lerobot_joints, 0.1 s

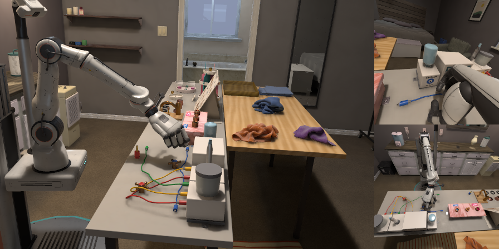R joints -2 1 123 -61 26 95, 650 -16 65, 30 20 -93, 67 -74 6, 15, tips 24 41 155, 25 92 157, 9 62 105, -14 57 94, -30 56 84. Torso joints 350. Base. Camera 547 -1403 672, 9 94 -34, 100 -8 4
{"j1.pos": -2.4, "j2.pos": 1.3, "j3.pos": 123.3, "j4.pos": -61.2, "j5.pos": 25.9, "j6.pos": 95.5, "grip.pos": 11, "thumb_x.pos": 24.4, "thumb_y.pos": 40.7, "thumb_z.pos": 154.9, "index_x.pos": 24.6, "index_y.pos": 92.1, "index_z.pos": 157.0, "middle_x.pos": 8.7, "middle_y.pos": 61.6, "middle_z.pos": 105.3, "ring_x.pos": -14.4, "ring_y.pos": 57.2, "ring_z.pos": 94.0, "little_x.pos": -30.1, "little_y.pos": 55.5, "little_z.pos": 84.3, "t1.pos": 350.4, "forward.pos": 0.0, "left.pos": 0.0, "turn_left.pos": 0.0}

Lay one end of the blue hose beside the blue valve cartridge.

{"j1.pos": -5.1, "j2.pos": 3.6, "j3.pos": 122.8, "j4.pos": -65.3, "j5.pos": 19.5, "j6.pos": 98.7, "grip.pos": 11, "thumb_x.pos": 24.5, "thumb_y.pos": 40.6, "thumb_z.pos": 154.9, "index_x.pos": 24.6, "index_y.pos": 92.1, "index_z.pos": 156.9, "middle_x.pos": 8.7, "middle_y.pos": 61.6, "middle_z.pos": 105.4, "ring_x.pos": -14.5, "ring_y.pos": 57.3, "ring_z.pos": 94.0, "little_x.pos": -29.7, "little_y.pos": 55.5, "little_z.pos": 84.3, "t1.pos": 350.5, "forward.pos": 0.1, "left.pos": -0.1, "turn_left.pos": 0.0}
